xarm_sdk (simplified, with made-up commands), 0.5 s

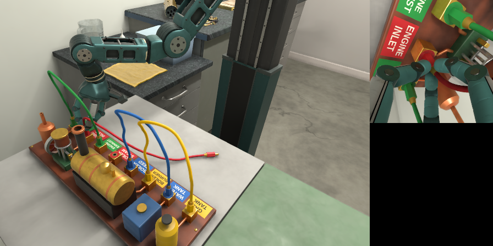R 558 -176 82, 45 4 -89, 89 8 45, 7, tips 0 -10 152, 12 7 152, -11 6 153. Base. Camera 806 468 581, -59 -53 -61, -69 72 5
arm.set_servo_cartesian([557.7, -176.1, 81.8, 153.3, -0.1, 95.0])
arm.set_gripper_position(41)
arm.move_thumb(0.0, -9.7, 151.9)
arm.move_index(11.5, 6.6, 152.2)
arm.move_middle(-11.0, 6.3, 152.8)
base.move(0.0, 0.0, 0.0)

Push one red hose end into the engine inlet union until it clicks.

arm.set_servo_cartesian([557.5, -175.2, 83.0, 153.1, 0.2, 95.0])
arm.set_gripper_position(0)
arm.move_thumb(0.0, -4.4, 150.3)
arm.move_index(3.8, 1.8, 148.8)
arm.move_middle(-1.8, 1.2, 148.9)
